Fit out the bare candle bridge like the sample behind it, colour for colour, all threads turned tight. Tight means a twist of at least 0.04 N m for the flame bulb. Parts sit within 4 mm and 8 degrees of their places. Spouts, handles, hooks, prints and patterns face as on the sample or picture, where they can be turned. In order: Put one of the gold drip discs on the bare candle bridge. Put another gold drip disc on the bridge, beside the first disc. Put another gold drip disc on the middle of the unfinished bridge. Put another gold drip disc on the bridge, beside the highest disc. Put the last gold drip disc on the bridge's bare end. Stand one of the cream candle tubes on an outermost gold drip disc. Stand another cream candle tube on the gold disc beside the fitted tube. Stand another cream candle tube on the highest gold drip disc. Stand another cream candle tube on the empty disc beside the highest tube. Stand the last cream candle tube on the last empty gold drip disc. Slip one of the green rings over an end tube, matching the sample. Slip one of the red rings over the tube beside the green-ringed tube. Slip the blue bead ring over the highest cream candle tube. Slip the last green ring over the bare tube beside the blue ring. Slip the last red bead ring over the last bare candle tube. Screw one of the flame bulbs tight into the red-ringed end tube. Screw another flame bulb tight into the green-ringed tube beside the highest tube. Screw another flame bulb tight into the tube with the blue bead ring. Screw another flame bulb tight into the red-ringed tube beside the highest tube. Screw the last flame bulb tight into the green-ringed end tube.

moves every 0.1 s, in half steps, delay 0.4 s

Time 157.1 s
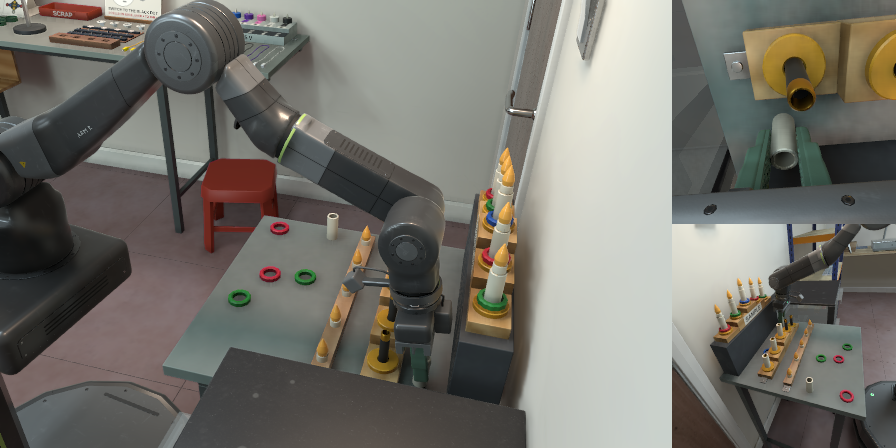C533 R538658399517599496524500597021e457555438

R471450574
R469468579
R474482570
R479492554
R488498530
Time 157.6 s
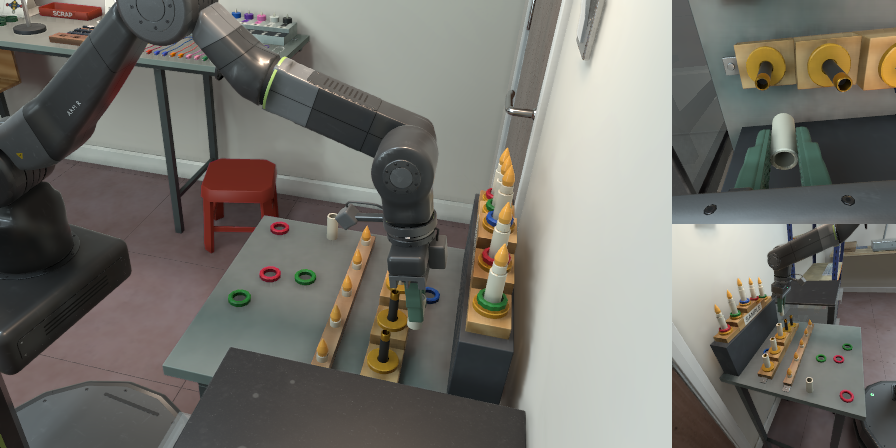C533 R533637412517598496524500597021e446539447

hold
hold
hold
R498506501
R498514501
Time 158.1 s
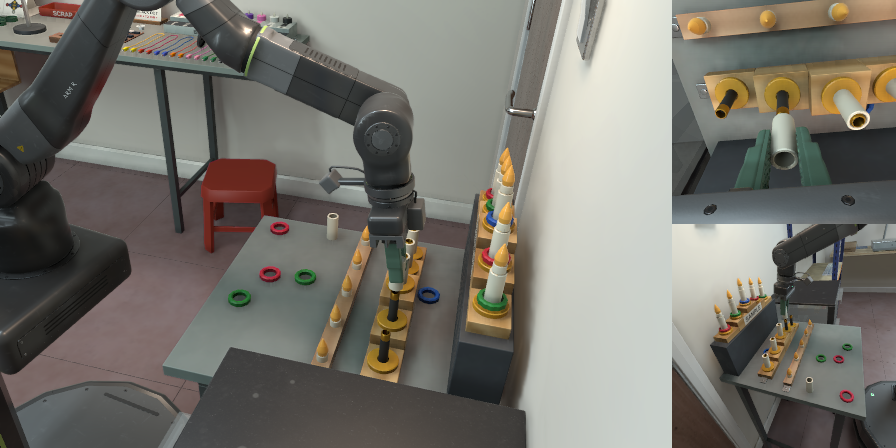C533 R529635423517599496524500597021e441534453

R498520501
R498524501
R498540501
R498554501
R498552501
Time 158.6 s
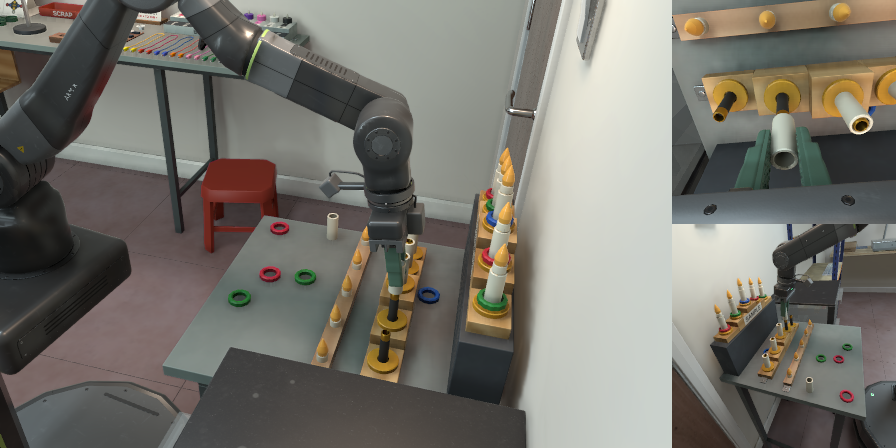C533 R529637423517599496524500597021e442534453

R498536501
R498518501
hold
hold
R498500501500500500512
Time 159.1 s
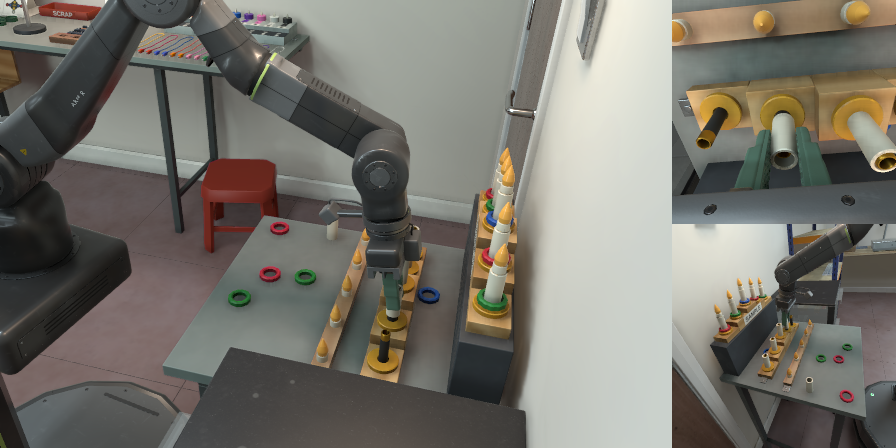C533 R529650423516599496524500597021e447539452

hold
hold
hold
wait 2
R498480501
R498450501
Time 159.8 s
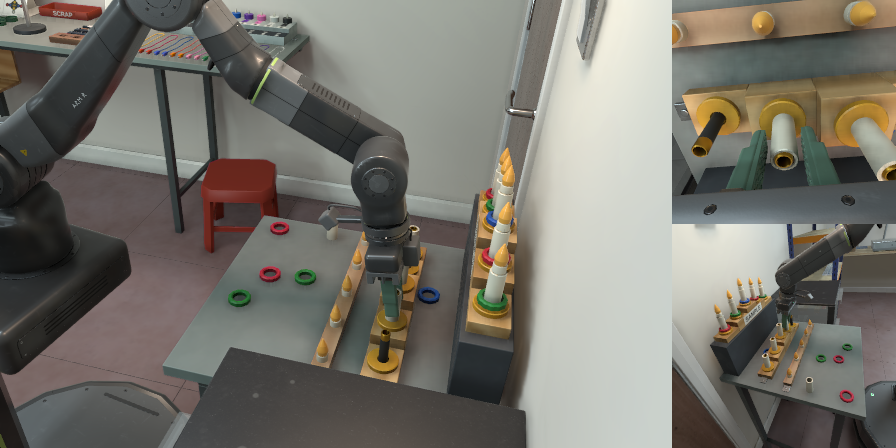C533 R529651423517599496524500597033e447540452

R495424509
R489412523500500504500
R483424548501500506500
R474454575503500505500
R467488593503500505500
R467512598501500506500
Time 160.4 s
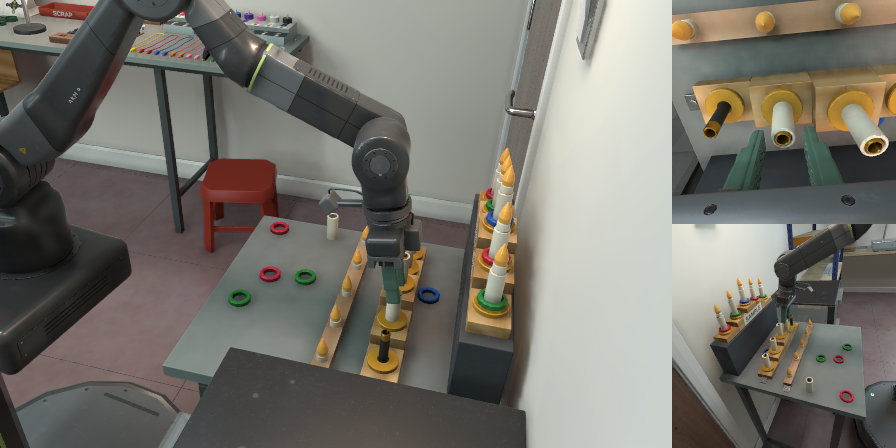C533 R528639425516599496525500597033e441533454

R468526595501500506500
R468530595503500505500
R466530596503500505500
R466530596503500505500
R466530596503500505500
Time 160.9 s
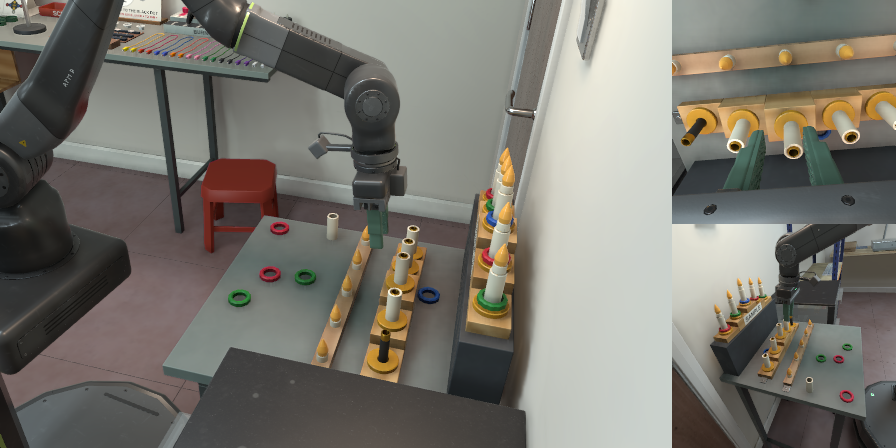C533 R521633447511599497524500597033e435528465

R467530593503500505500
R467532593501498506500
R467534593503498505500
R470534585503500505500
R476534567503500505500
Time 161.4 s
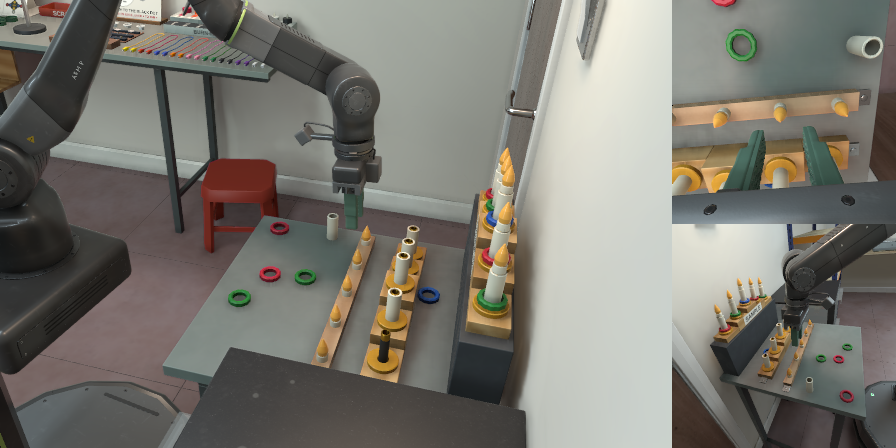C533 R512642473506600498525500597033e434528477

R484526541502500504500
R493510517
hold
hold
hold
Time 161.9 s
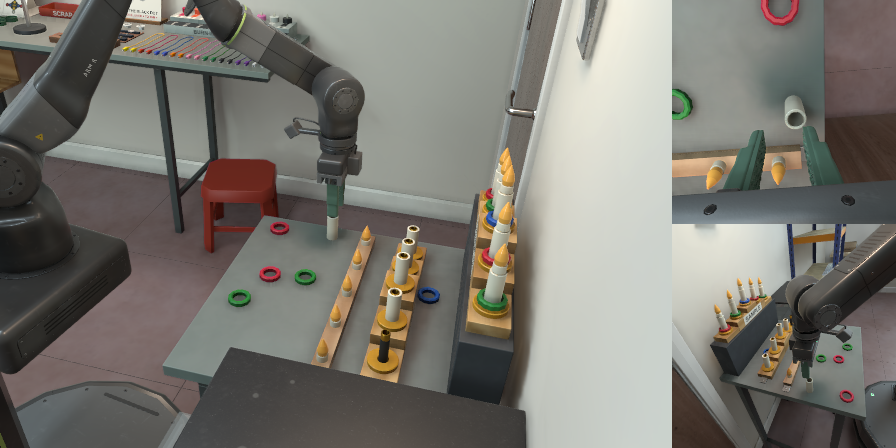C533 R505650494501600499524500597033e435531486

R497498499
hold
R496498497
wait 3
R499526498
R500550500
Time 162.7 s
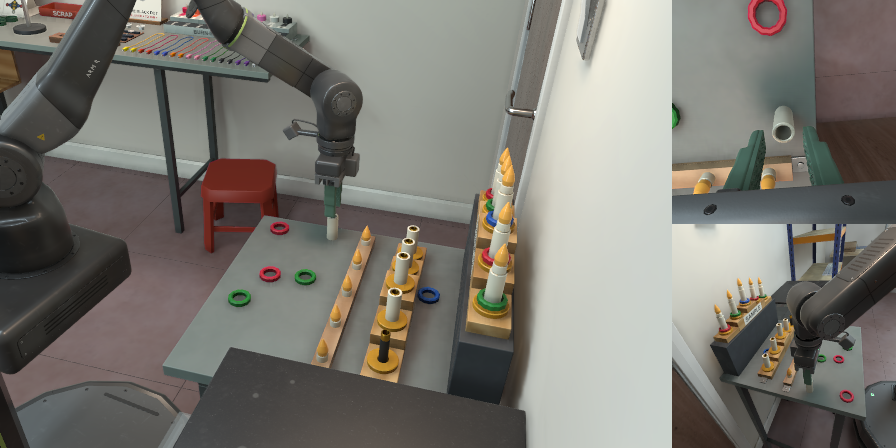C533 R504652496500600500524500597033e435531488

R500550500
R498534501
R496516500
R497504499
hold
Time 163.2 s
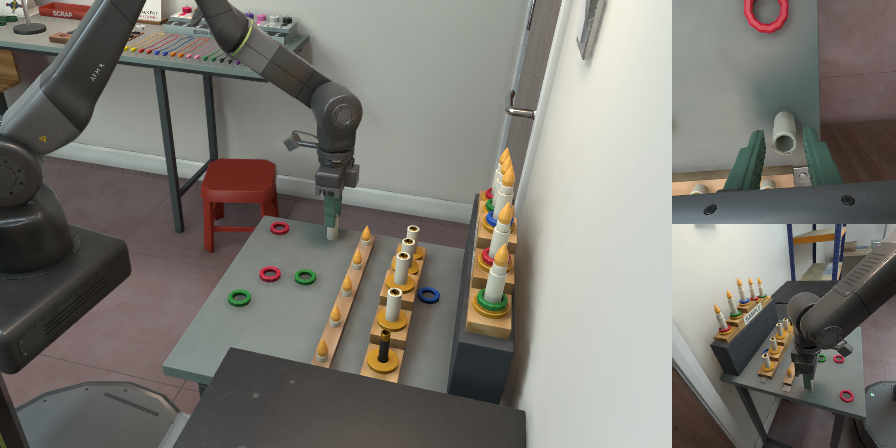C533 R504660496500600500524500597033e439535489

hold
R497498499500500500485
hold
hold
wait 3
R497494499
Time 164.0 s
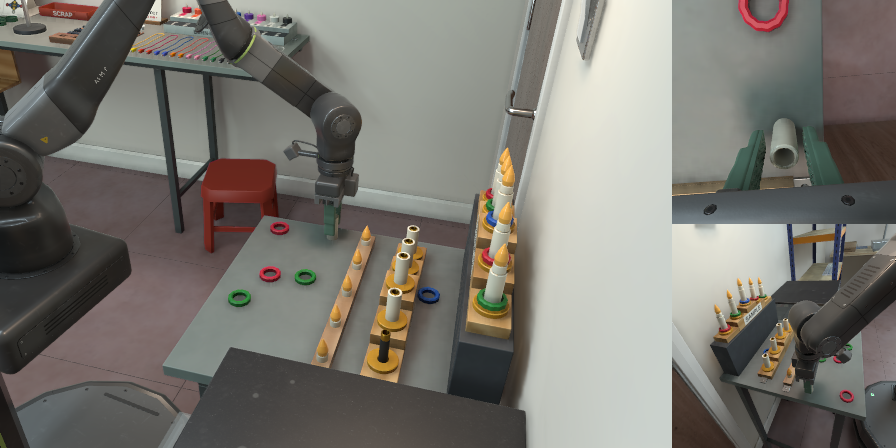C533 R504662496500600500524500597033e440536489

R500468496500500500497
R500440487
R506428462
R511432435
R516448417
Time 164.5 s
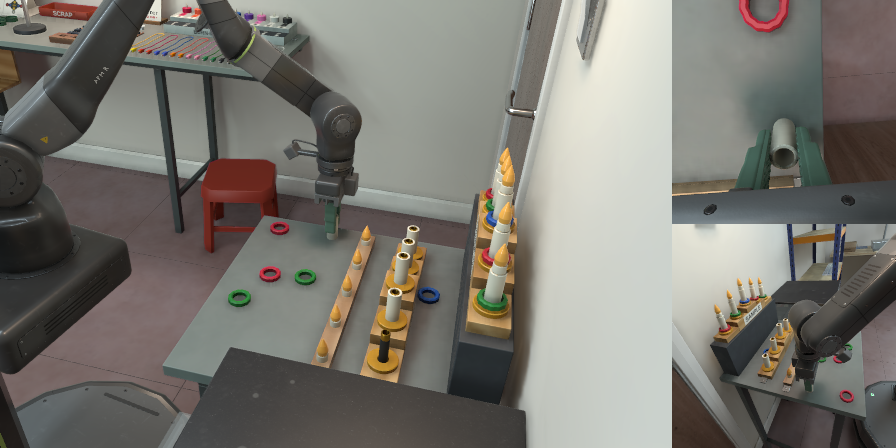C533 R504661495500600500524500597021e440536489

R518462407
R518474403
R520478402
R519480400
R519482400
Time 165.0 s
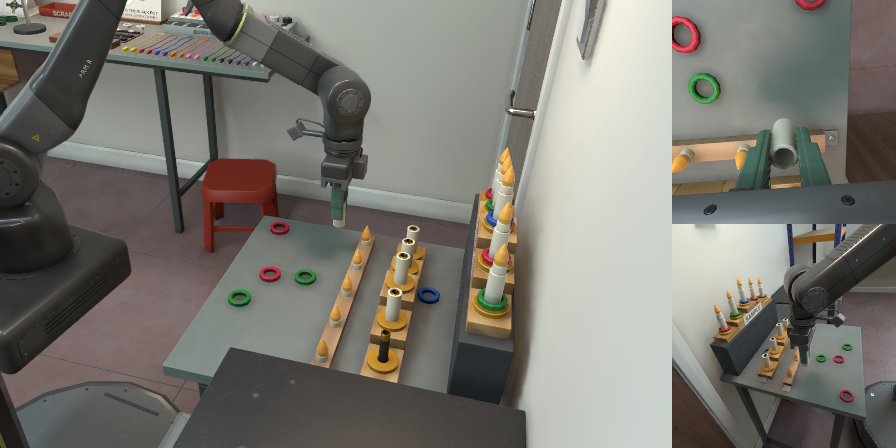C533 R507645480500600500524500597021e435529480

R519482400
R520482402
R520482402
R520480402
R518482403
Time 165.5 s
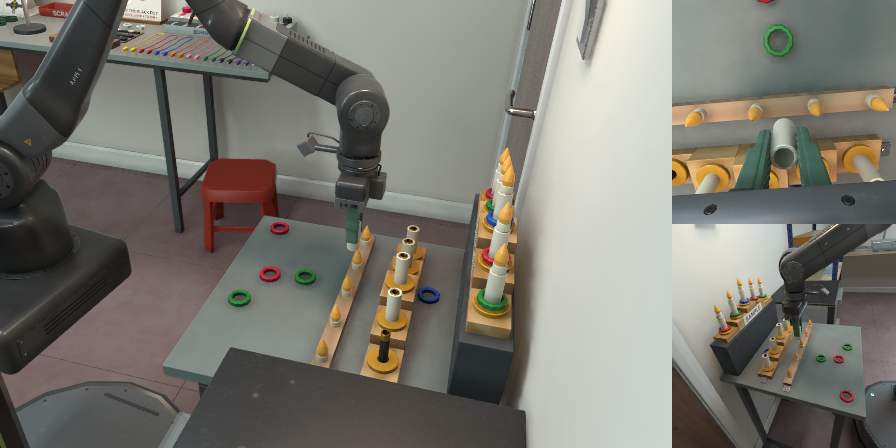C533 R513640453500600500524500597021e437529467

R518484403
R519492400
R519502405
R514520427
R509532454
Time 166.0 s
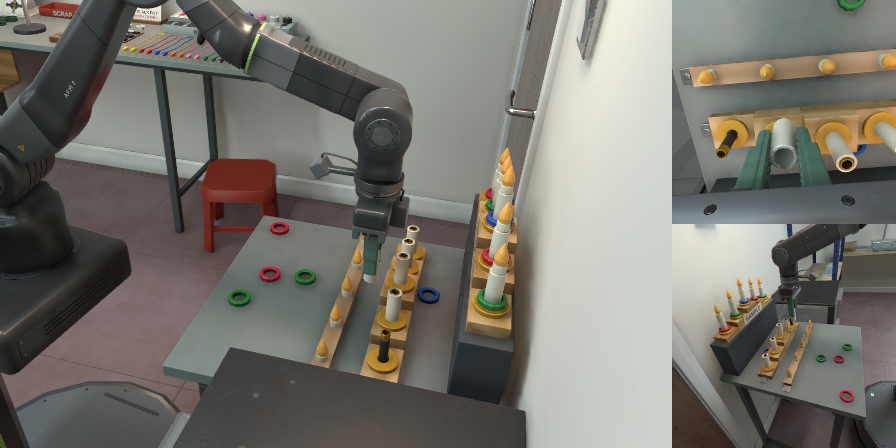C533 R520634423500600500524500597021e442534452

R504524480
hold
hold
hold
hold
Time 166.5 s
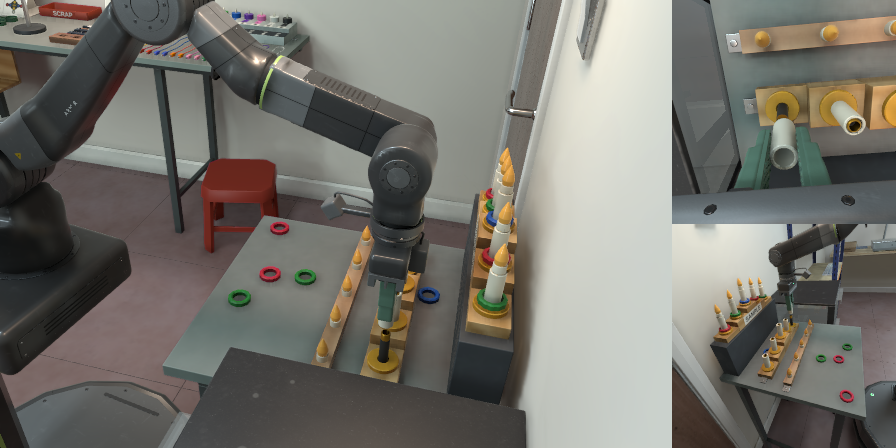C533 R524640406499600500524500597021e448542442

hold
R499500503
hold
R499498503
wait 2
R498508501
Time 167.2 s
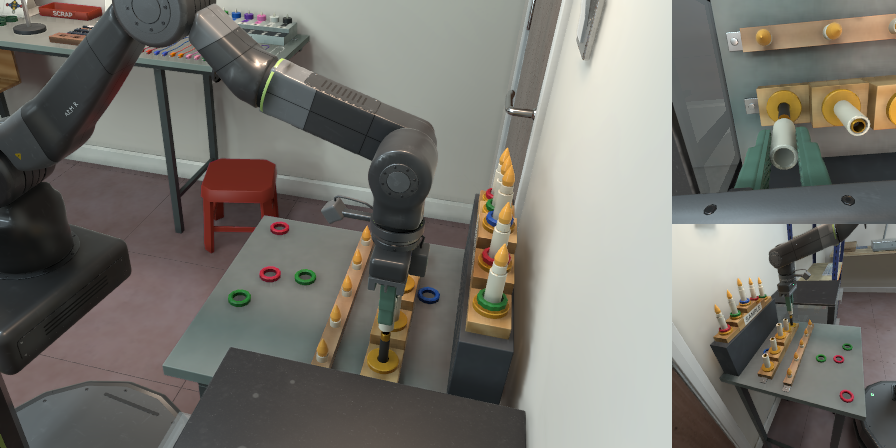C533 R524640406500600500524500597021e448542443

R498516501
R498520501
R498524501
R498542501
R498556501
R498550501
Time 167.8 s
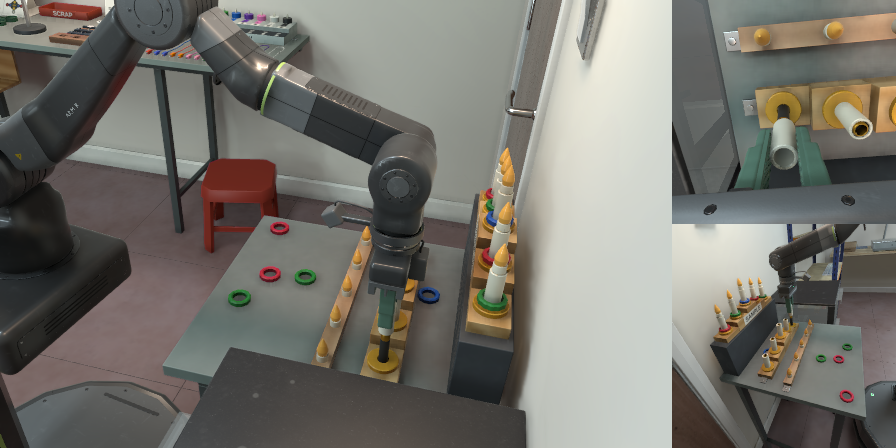C533 R524642406500600500524500597021e448543442

R499536503
R499518503
hold
hold
R498498501500500500530
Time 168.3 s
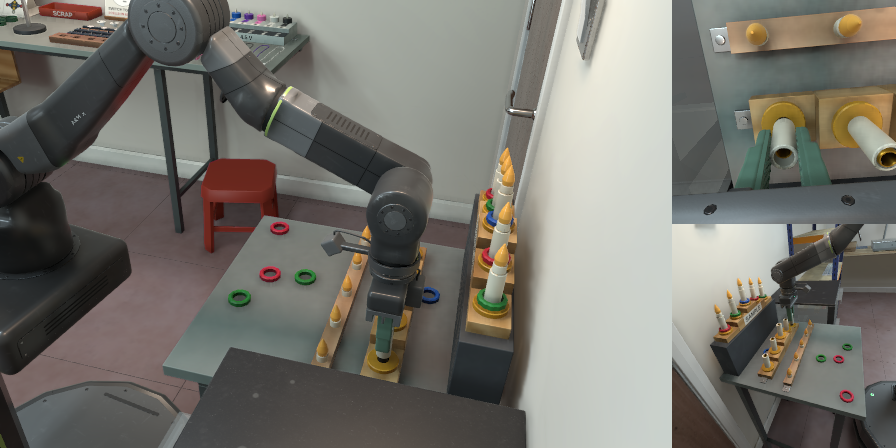C533 R524654406500600500524500597021e452547442

hold
hold
hold
hold
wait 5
R498494501
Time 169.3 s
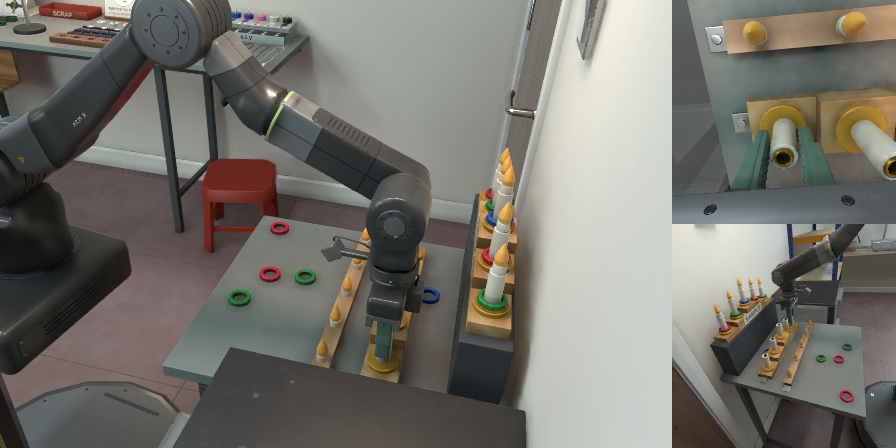C533 R524655406500600500524500597047e453548441

R498468501
R494440505499498498500
R470434521499494498500
R443448538500488500500
R424474550500486500500
R416500556500486500500
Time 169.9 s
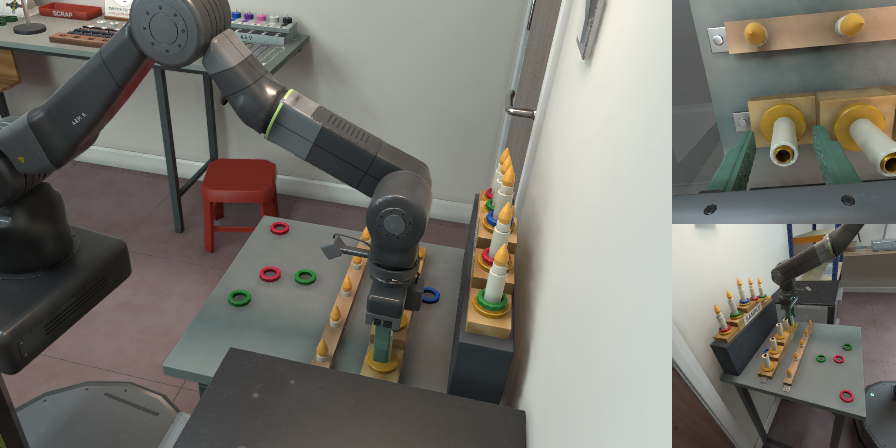C533 R524651406500600500524500597051e450545442

R415514558501486502500
R414518557501488502500
R414520557500488500500
R414522557500486500500
R414522557500486500500
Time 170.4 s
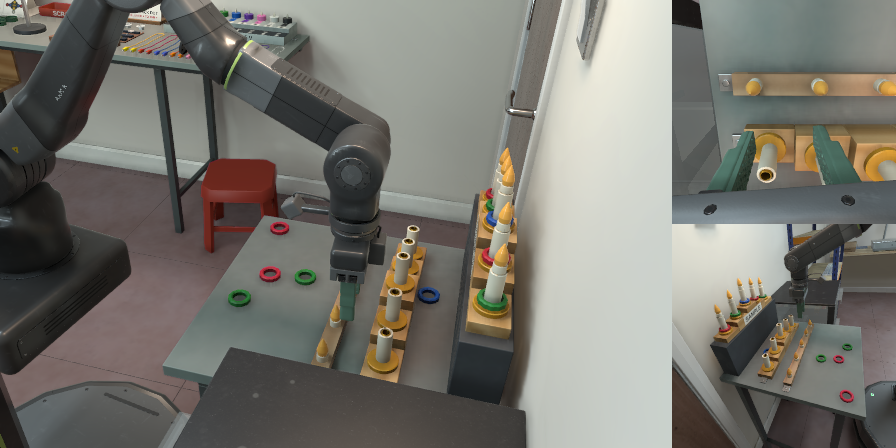C533 R506643418501600500513500599051e436529450

R414522557501486502500
R416522556501486502500
R419524554500488500500
R431526546500490500500
R447526534500490500500
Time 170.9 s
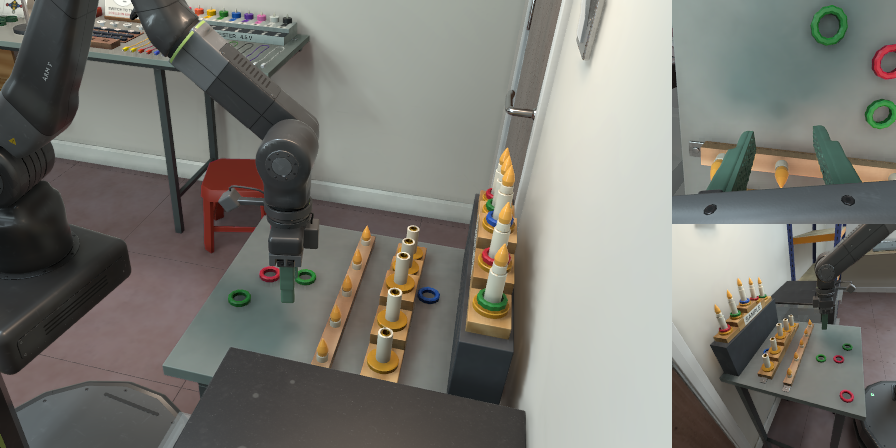C533 R485649431501600500501500600051e426522455

R471516518
hold
hold
hold
hold
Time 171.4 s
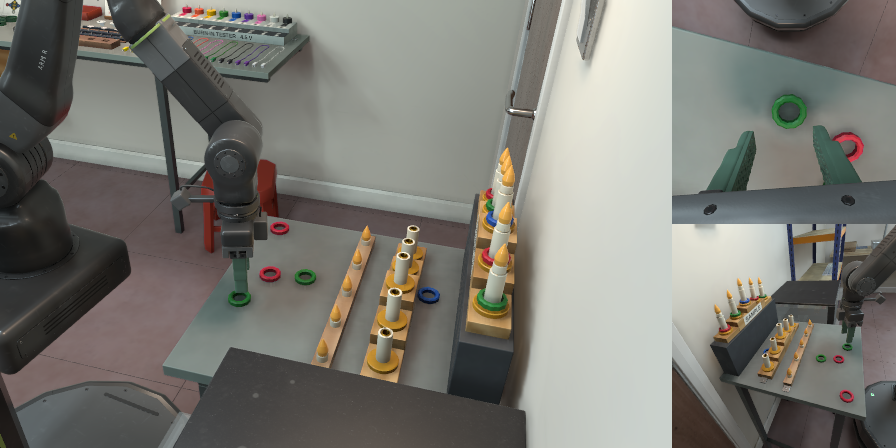C533 R465656445500600500490500599051e420518462

R498528501
R499554503
R499552503
R498536501
R498518501
hold
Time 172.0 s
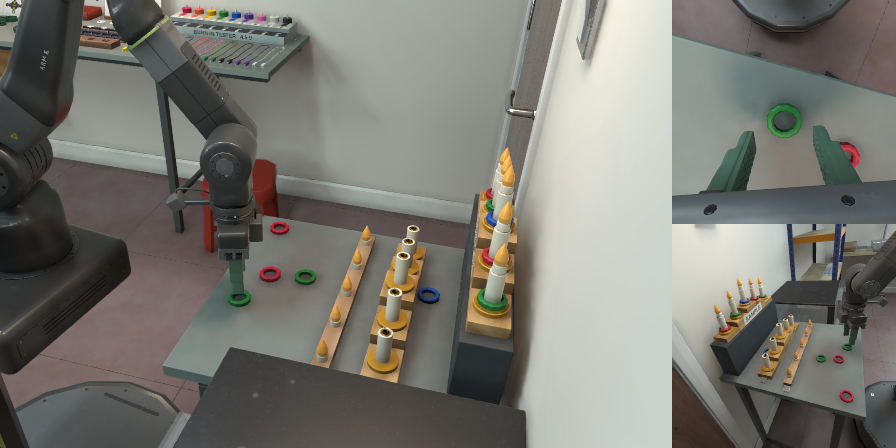C533 R464659445500600500490500599051e423519462

hold
R498498501500500500484
hold
hold
hold
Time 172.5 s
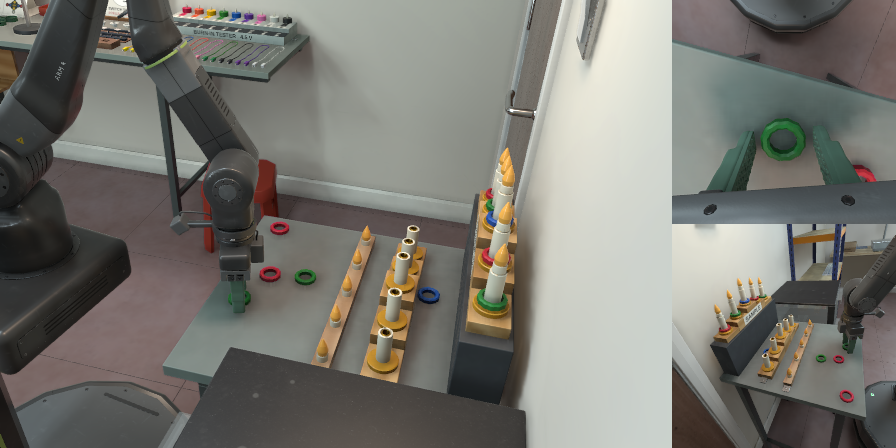C533 R464667445500600500490500599051e430524462

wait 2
R501494497500498500500
R510470493500494500497
R525444483500488500500
R550442465500478500500
R573454449500472500500
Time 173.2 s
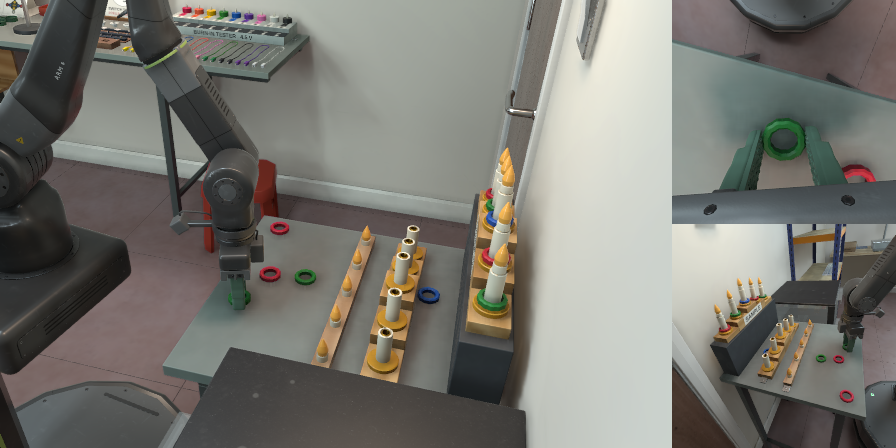C533 R464667445500600500489500599037e430524462

R586466443500472500500
R590472442500472500500
R590474442500470500500
R589476440499470498500
R589476440499470498500
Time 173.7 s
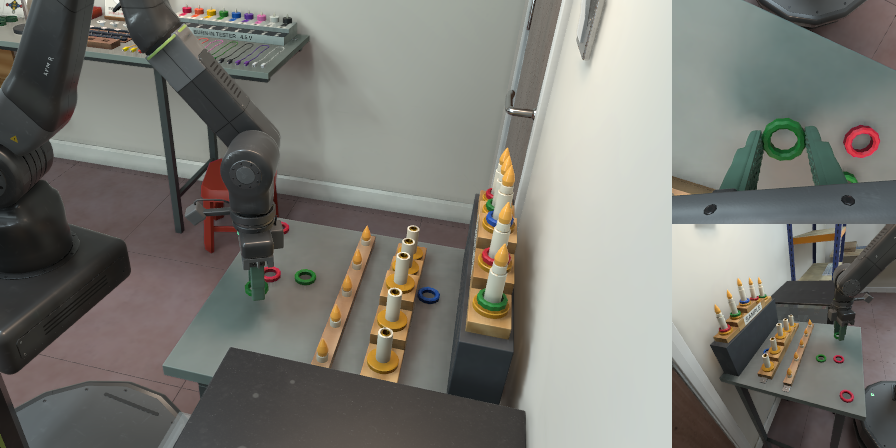C533 R475656438500600500474500597037e426521458

R590476442499470498500
R590476442500472500500
R588478443498472501500
R577486448497474499500
R561492460499480498500
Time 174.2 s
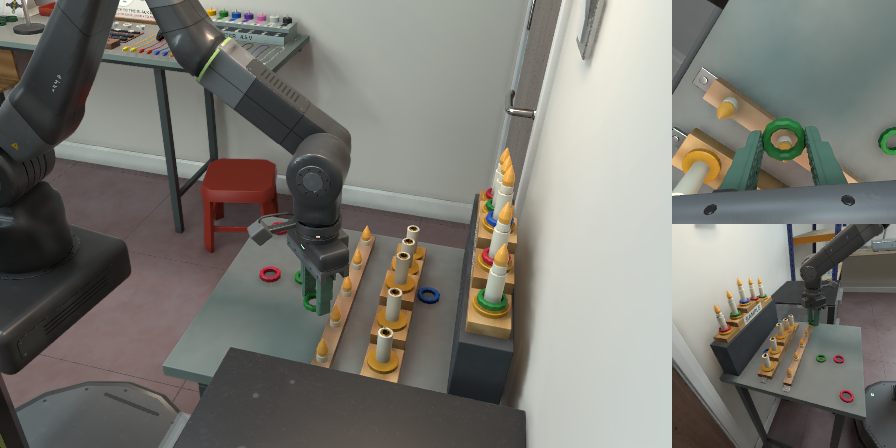C533 R503648420500600501446499584037e439532448

R532496478499490498500
R508498494
hold
hold
R499508503
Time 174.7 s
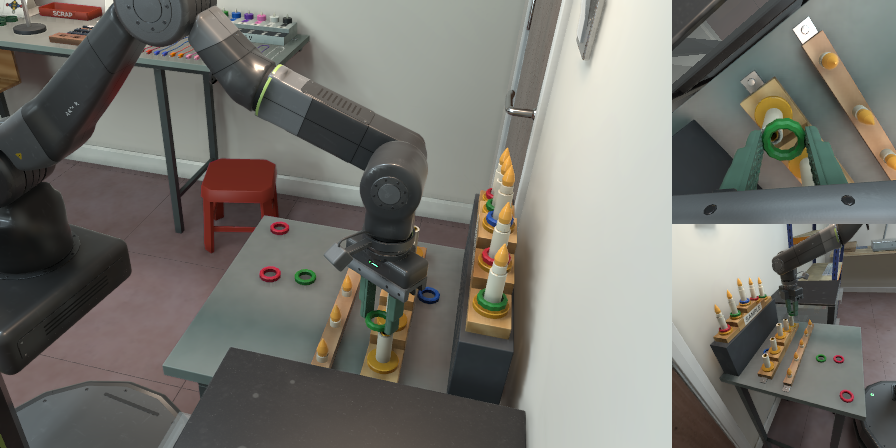C533 R523645407499600500429499570037e448543443

R499518503
R499522503
R498522501
R498538501
R498554501
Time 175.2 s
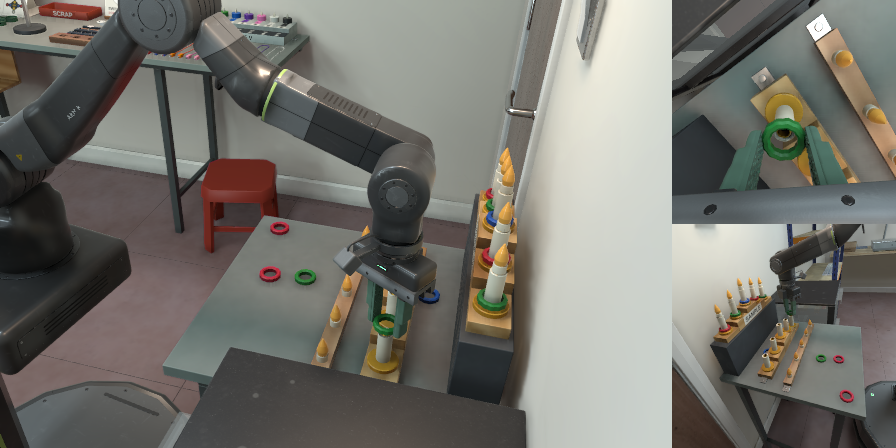C533 R524645406500600500428500569037e449544442

R500552500
R498538501
R498520501
hold
hold
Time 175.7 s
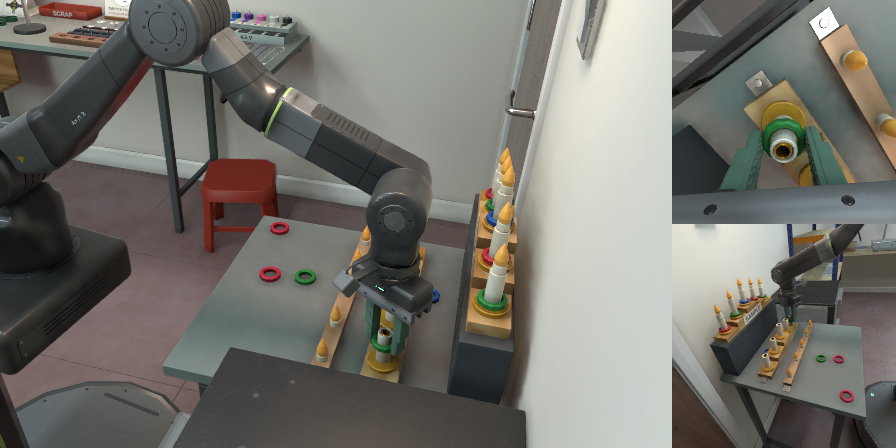C533 R524655406500600500428500570037e453548441

R498498501500500500513
hold
hold
hold
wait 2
R499494503
